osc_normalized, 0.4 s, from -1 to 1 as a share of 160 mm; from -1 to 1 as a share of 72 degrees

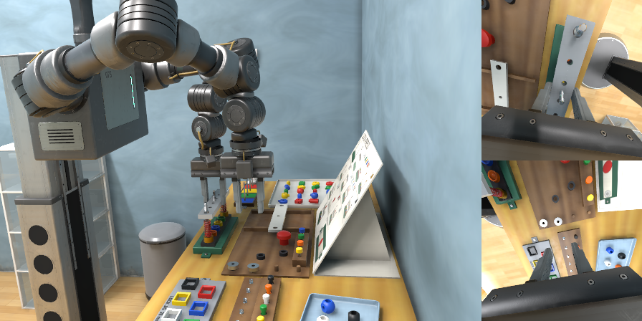R 523 -252 171, 0 0 -100, 100 0 0, 37. L 382 -12 106, 0 0 -100, -100 0 0, 38. Base. Camera 687 -1191 502, -18 96 -23, 98 17 -6

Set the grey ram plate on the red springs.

[0.000, 0.000, 0.000, 0.000, 0.000, 0.000, 0.32, 0.002, -0.002, -0.053, -0.002, -0.004, -0.001, 1.00, 0.000, 0.000, 0.000]
